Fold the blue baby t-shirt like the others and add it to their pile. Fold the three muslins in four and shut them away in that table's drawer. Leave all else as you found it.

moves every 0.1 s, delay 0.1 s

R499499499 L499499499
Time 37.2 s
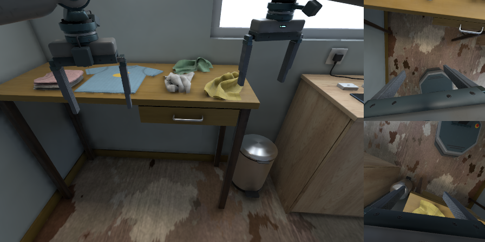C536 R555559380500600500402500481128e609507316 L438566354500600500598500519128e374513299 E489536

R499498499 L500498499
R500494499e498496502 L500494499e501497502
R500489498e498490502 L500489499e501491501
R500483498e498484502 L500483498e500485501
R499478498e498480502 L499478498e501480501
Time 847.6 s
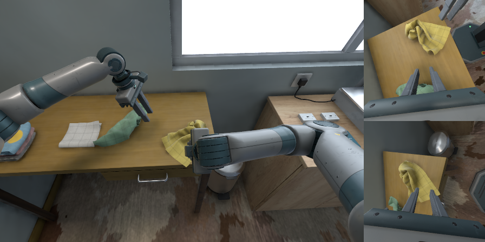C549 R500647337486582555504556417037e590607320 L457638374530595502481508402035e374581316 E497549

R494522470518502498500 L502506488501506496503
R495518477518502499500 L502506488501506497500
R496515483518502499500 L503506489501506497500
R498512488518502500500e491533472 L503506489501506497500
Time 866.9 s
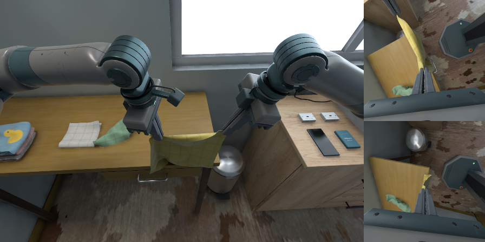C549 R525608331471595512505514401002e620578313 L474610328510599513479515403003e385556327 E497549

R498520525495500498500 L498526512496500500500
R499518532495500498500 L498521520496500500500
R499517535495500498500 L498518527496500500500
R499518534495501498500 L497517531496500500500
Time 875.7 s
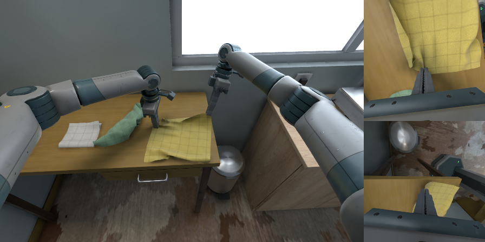C549 R522649388476591466505466406002e577586334 L462662380500600500489500401003e397580327 E497549

hold
R500496498501500500500 L499494498500499499500
R499493498503500500500 L499487498500498498500
R499490498505500500500 L499480498500497497500
R498488497506500500500 L499475498500497497500
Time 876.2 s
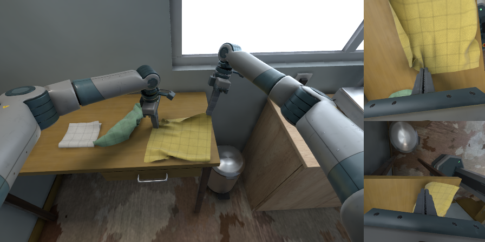C549 R522648388476591467505467406002e578586333 L462661380501600500490500400003e396579327 E497549

R498487497506500501500 L499473498500497497500
R498487497506500501500 L500473498500497497500
R499488497506500501500 L499476498500497497500
R498490497505500500500 L499479497500497497500
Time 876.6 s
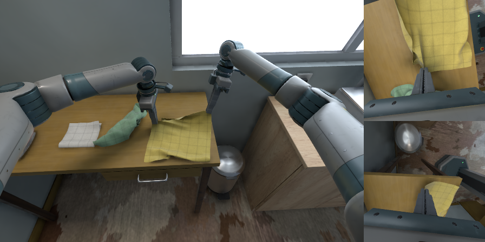C549 R522645387476594474505475403002e583586332 L461652380504600500494500400003e392576327 E497549

R499493498503500500500 L499486498
hold
L500497499
hold
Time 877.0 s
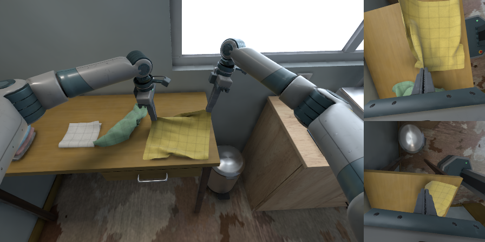C549 R521642387476595478505479402002e586586331 L461647379507600500496500400003e390574326 E497549

R500498499501500500500
R500498498
hold
hold
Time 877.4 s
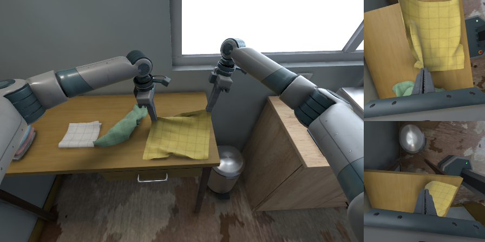C549 R521642387476595479505479402002e586586331 L461647379507600500496500400003e390574326 E497549

hold
hold
hold
hold
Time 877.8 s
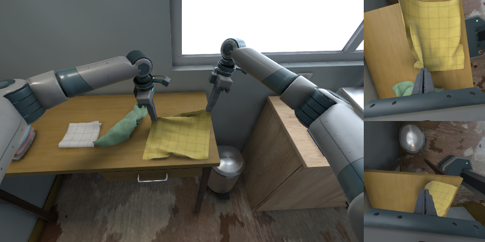C549 R521642387476595479505480402002e586586331 L461647379507600500496500400003e390574326 E497549

hold
hold
R500494498 L500495497
R500489496501500500500 L500491495
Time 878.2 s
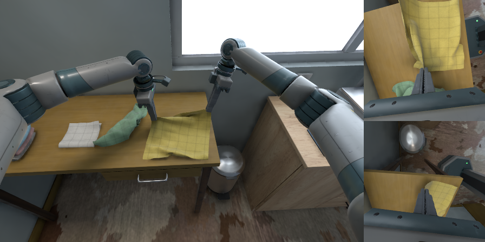C549 R521642387476595479505480402002e586586331 L461647379507600500496500400003e390574326 E497549

R500483493502500500500 L500485493500499500500
R501479491503500500500e510491499 L500481491e498489502
R501474489503500500500 L500477489499499500500
R501470487503500501500 L500474486498498500500
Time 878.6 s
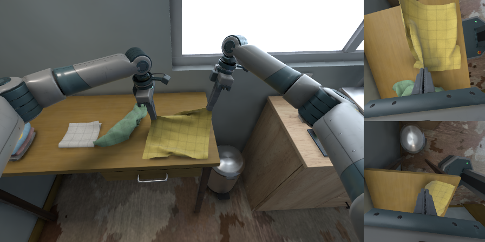C549 R521638385476595481505482402002e589585330 L461643378507600500497500400003e389572326 E497549

R501467484504500501500 L500471485
R501464483504500501500 L501470483498498500500
R501464482504500500500 L500469481498498500500
R501465481504499500500 L500469481
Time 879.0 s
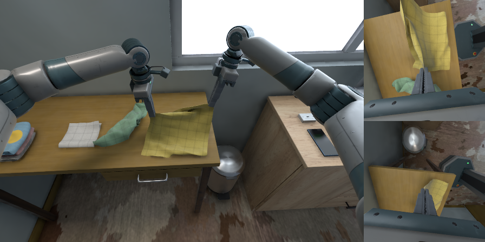C549 R522627381475596486505487401002e595581329 L462634373507600499499499400003e386567326 E497549

R501466480504499500500 L500469480499498500500
R501466479504500500500 L501470480
R501465478504500500500e514483497 L501468480500499500500
R502464478505500500500e517474497 L501467479501499500500
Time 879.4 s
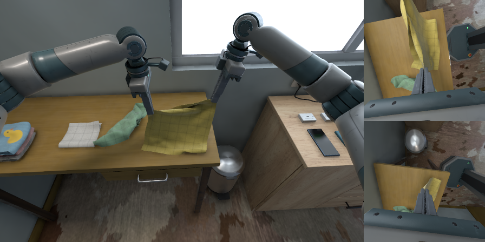C549 R522615375475596491505492400002e600577328 L462624367507600498501498400003e384563325 E497549

R502463477504500501500e516472497 L500465479501498500500
R502462476504500501500e515476496 L500465477502498500500
R501462474504500501500 L500467477e495480498
R501464473505499500500 L501469476502499500500
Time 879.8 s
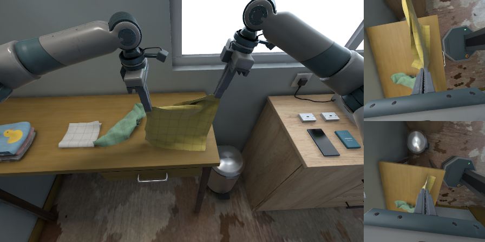C549 R523603367475597497505498400002e606568326 L462612360507600500503500400003e381557324 E497549

R501467472505499500500e510481496 L501474475502499500500
R502472471504500500500e515476493 L501480473502499500500
R502479470504500500500e515479492 L501487472
R502486469503500500500e514486492 L501492472
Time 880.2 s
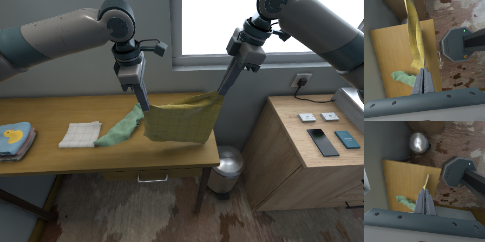C549 R523592358475597503505504400002e611562324 L462604352507600503505503400003e378551323 E497549

R501493467e513494492 L501497470
R501497466e511499493 L501499468500500500500
R502498464500500500500 L501499467
R502499462 L501499465
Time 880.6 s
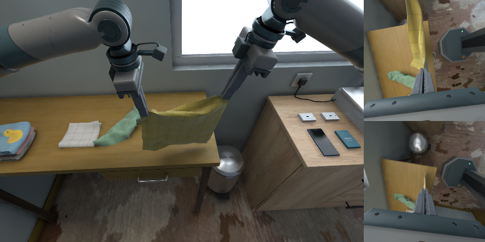C549 R524588348474597506505507400002e615557321 L463601342507600504505503400003e377550322 E497549

R502499461 L501499465
R501499462 L501499465
R501499466 L501500468
R501499470 L501500472
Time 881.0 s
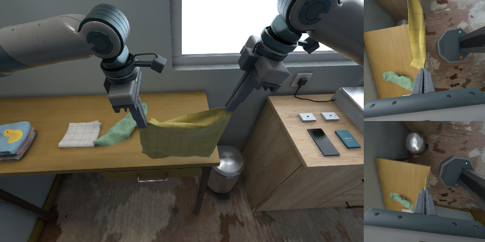C549 R525588335475596506505508400002e618556319 L463601331507600504505504400003e376549322 E497549

R501499474 L501500477
R501499479 L501499481
R500499486
L500499493
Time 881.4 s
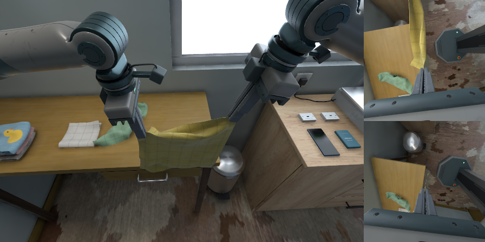C549 R525588326474597506505507400002e620555318 L464601323507600504505504400003e376549322 E497549

hold
hold
hold
hold
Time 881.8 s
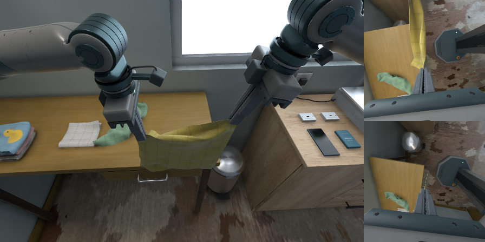C549 R525588325474597505505507400002e620555318 L464601321507600504505503400003e376548322 E497549

hold
hold
hold
hold
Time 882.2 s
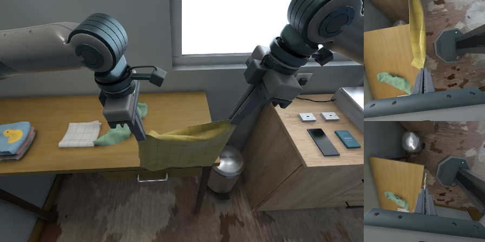C549 R525588325475597505505507400002e620555318 L464601321507600504505503400003e376548322 E497549

hold
hold
hold
hold
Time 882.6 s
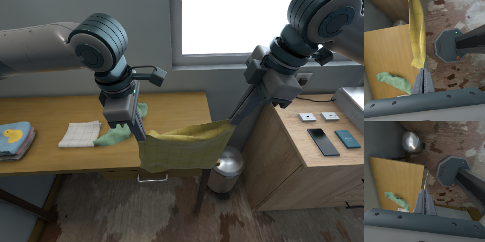C549 R525588325475597505505507400002e620555318 L464601321507600504505503400003e376548322 E497549

hold
hold
hold
hold
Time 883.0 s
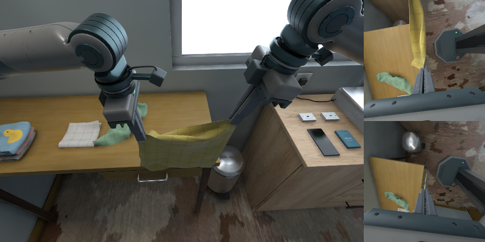C549 R525588325475597505505507400002e620555318 L464601321507600504505503400003e376548322 E497549

hold
hold
hold
hold
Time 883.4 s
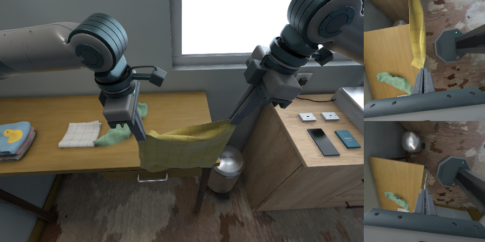C549 R525588325475597505505507400002e620555318 L464601321507600504505503400003e376548322 E497549

hold
hold
hold
hold
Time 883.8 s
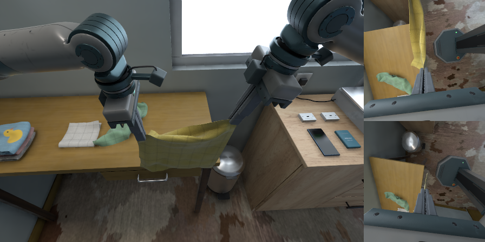C549 R525588325475597505505507400002e620555318 L464601321507600504505503400003e376548322 E497549

R500500499
R500504499 L500503499
R500509499 L500507499
R500515500 L499512500
R500519501 L499516500
R500523502 L499519501
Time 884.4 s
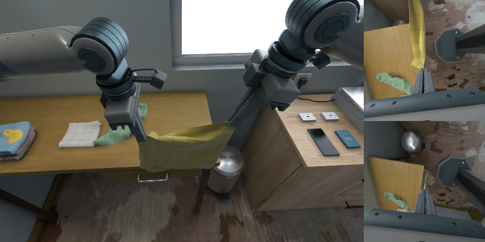C549 R525591325475597505505507400002e620557317 L464603322507600504505503400003e376550322 E497549

R500526503 L499522502
R500529506 L499524504
R500531509 L499526505
R499531513499500500500 L499527507e497516497
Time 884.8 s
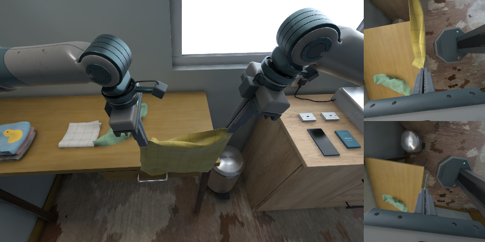C549 R525600326474597505505507400002e622563316 L464611323507600503505503400003e375555322 E497549

R499529517 L499526509
R499526521498500500500 L498524512
R499523524498500500500 L498523515
R498519528498500500500 L498519519500499500500
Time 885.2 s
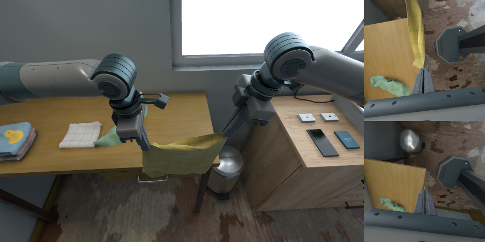C549 R525611332474597503505505400002e622571314 L463621326507600503505503400003e375562321 E497549

R497517531498500500500 L498516522499500500500
R498517532498500500500 L498514525498500500500
R498517531498501500500 L498513526
R498517530497501500500 L498513526498500500500
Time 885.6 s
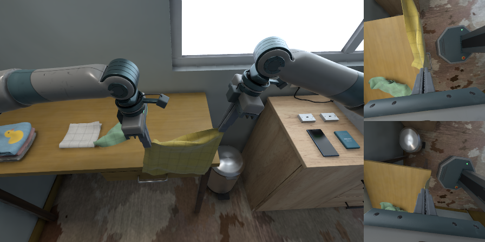C549 R524618343474597500506501400002e619574316 L463628333507600502505501400003e375566320 E497549

R498518530495500499500 L498513525
R498520529494500499500 L499515524498500500500
R499521528494500499500 L499516523498500499500
R498521528494500500500 L499517523498500499500
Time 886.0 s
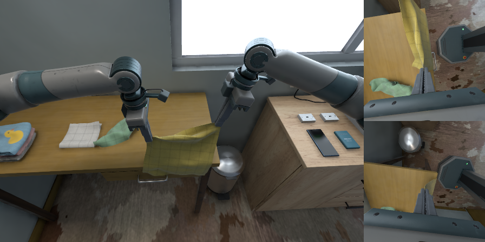C549 R524625353475597494505495400002e614577319 L462632342507600499505499400003e376568321 E497549

R499520528494500500500 L498517522498500500500
R498520528494501499500 L498517522498500500500
R499520528494501499500 L498517523498500500500
R498521528494500499500 L499517523498500500500
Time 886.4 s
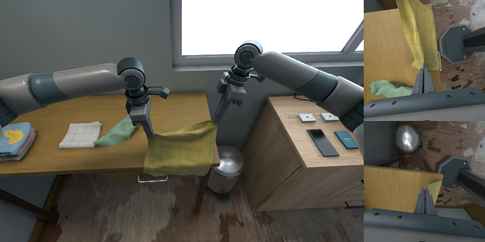C549 R524632363475596486505487401002e608580322 L462639350507600495505495400003e379571321 E497549

R498521528494500500500 L499516523497500500500
R498521528494500499500 L498515523497499500500
R499520528493501499500 L498515523497499499500
R498519527494500499500 L499514522498500499500
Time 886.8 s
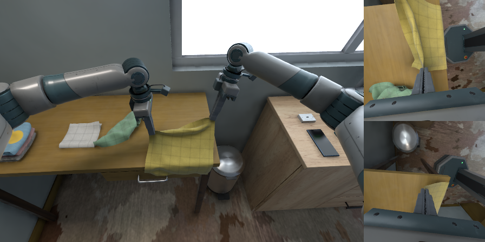C549 R523640373475594477505478403002e599583327 L462645358507599491505491401003e383574323 E497549

R498517525494500499500 L498514521498500500500
R498515521495500499500 L499512518498500500500
R499513518496500499500 L499510515
R500511514497500499500 L499507513499500500500
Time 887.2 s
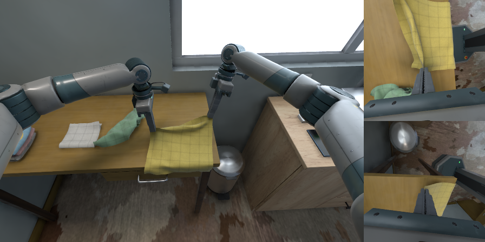C549 R523646382476592470505470405002e587583332 L461650366508599488505487401003e387577324 E497549

R500508511497500500500 L499505510
L500503506
R499501502
hold
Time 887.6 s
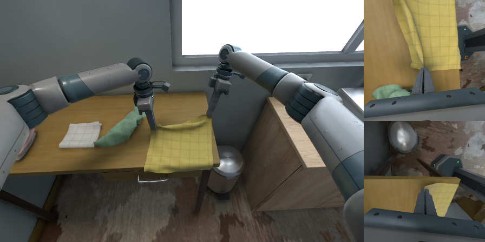C549 R523650387476591466505466406002e579583334 L461652370508599486505486401003e390578325 E497549

R500499499
R500499499
hold
hold
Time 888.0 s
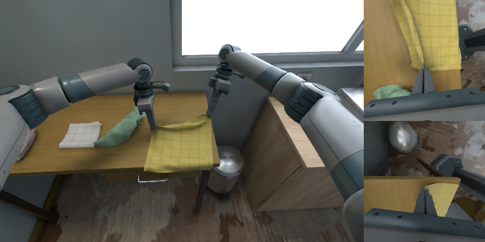C549 R523650387476591466505466406002e579583334 L461653370508599487505486401003e390578325 E497549

hold
hold
L500499500
hold
hold
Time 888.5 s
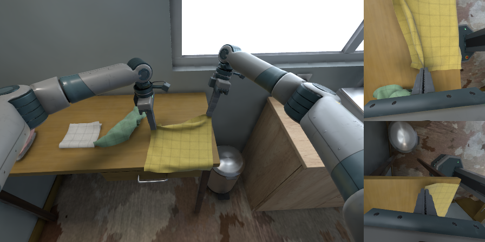C549 R522650387476591466505466406002e579583334 L461653370508599487505486401003e390578325 E497549

hold
hold
R500499502 L500499499501500500500
R499500506499500500500 L500500499502500501500
R499500510498500499500 L500501499503500501500
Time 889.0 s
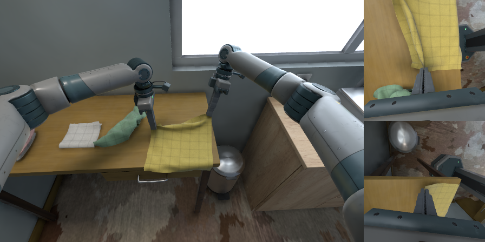C549 R522650388476591466505466406002e578583334 L461653371507599487505487401003e390578325 E497549

R499500512498500499500 L500501500504500501500
R499499512498500499500 L500501500504500501500
R499499510 L500501500504500501500
R500499506 L500505499504500502500
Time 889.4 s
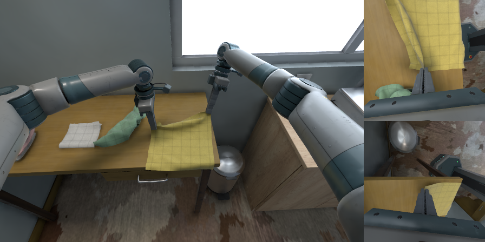C549 R522650392476590463505463407002e570581337 L461653371506599491505491401003e390578325 E497549

L500509499504500503500e503501502
L501513498504500503500
L501514499504500503500
L500514498504500503500
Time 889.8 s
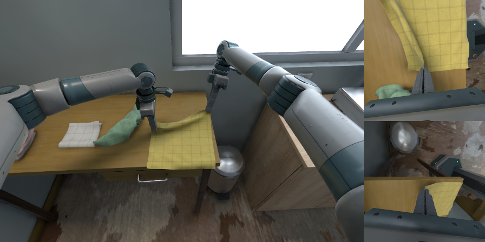C549 R522650394477590463505463407002e566580338 L461656371503600496505496400003e390577325 E497549

L500513499503500503516
L500510502
L500506506501500501516
L499500509
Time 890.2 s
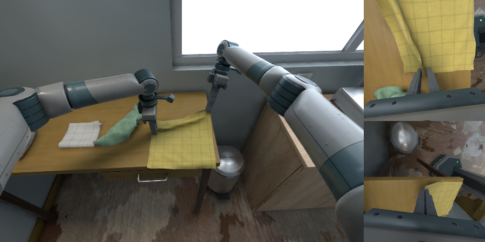C549 R522649394477590463505463407002e567579338 L461660371500600499505499400032e391579325 E497549

L499494511
L500483511
L500473512
L503470517
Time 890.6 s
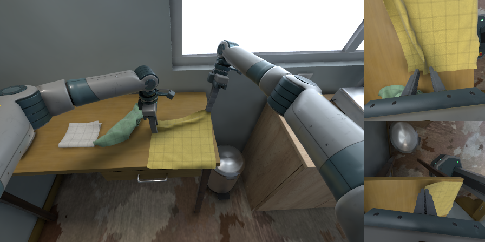C549 R522649394477590463505463407002e567579338 L461658375500600499505499400035e392578326 E497549

L506472522501500500497
R500499498 L509476526
L509478526
L506485518
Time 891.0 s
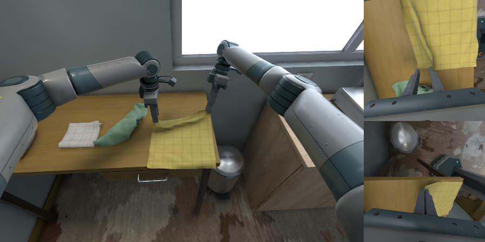C549 R522649394477590463505463407002e567580338 L463649383500600500505500400032e396573329 E497549

L503491509
hold
hold
hold
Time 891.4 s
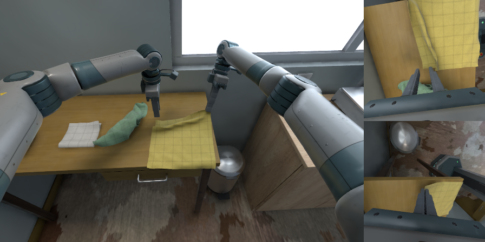C549 R522649394477590463505463407002e566579338 L464646387500600500505500400032e400571330 E497549

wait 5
R500498497
hold
hold
R500499497
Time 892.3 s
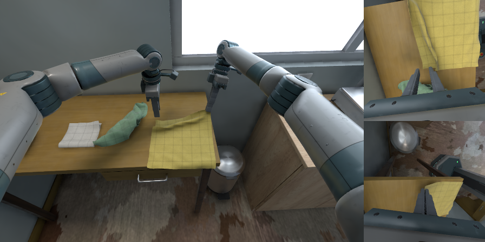C549 R522649394477590463505463407002e567580338 L464646387500600500505500400032e400571330 E497549

hold
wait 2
L500507495
L499516491
L499525489e499512497
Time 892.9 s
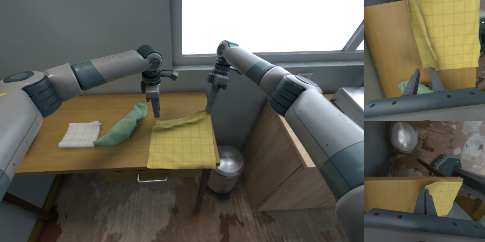C549 R522649393477590463505463407002e567580338 L464647386500600500505500400032e400572330 E497549

L499529490
L499530492
L499528494
L500521497500500500500
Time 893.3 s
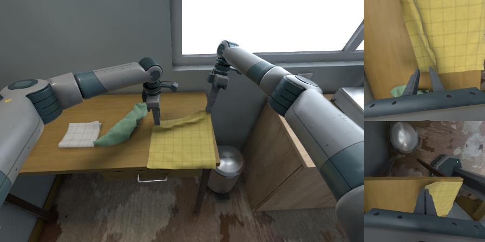C549 R522650393477590463505463407002e567580338 L464657383500600500505500400032e399576329 E497549

L500515497
L500508498
L500503499500500500495
L500501498
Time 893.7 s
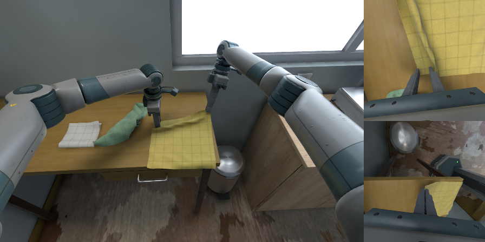C549 R522650393477590463505463407002e567580338 L464662383500600500505500400031e400580328 E497549

L500501498500500500496
L500501497
L499501497500500500496
R500498498
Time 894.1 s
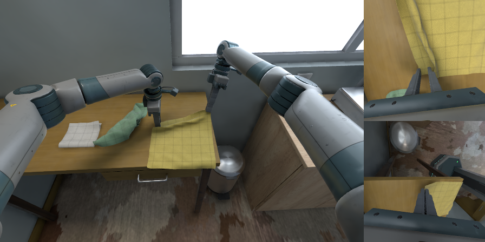C549 R522650393477590463505463407002e567580338 L464662383500600500505500400020e400580328 E497549

L499501497500500500495
hold
L500501497500500500496
L500501496
